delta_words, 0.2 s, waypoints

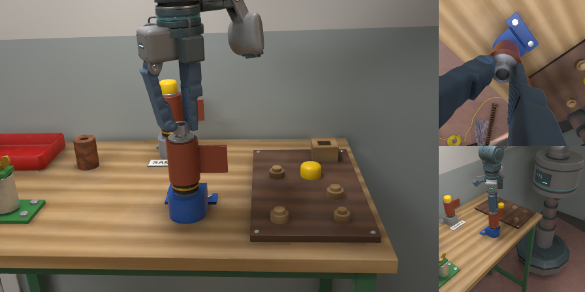R -61 250 700, 1 100 -1, 87 0 49, 22. Camera 399, -2 39 92, 100 5 0

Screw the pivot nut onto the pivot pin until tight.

R right 2 near 6 tipaway 1 cw 30 close 22
